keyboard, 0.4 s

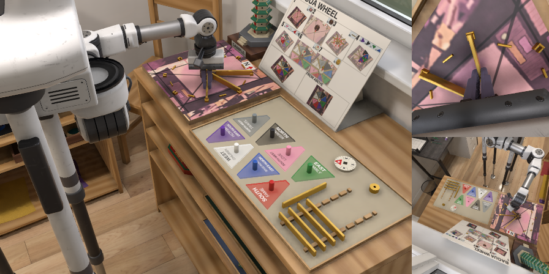R -34 899 1318, 0 100 0, -100 0 3, 5. Base. Camera 939, -3 65 76, 100 4 0

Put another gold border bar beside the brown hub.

> d1 f1 z14
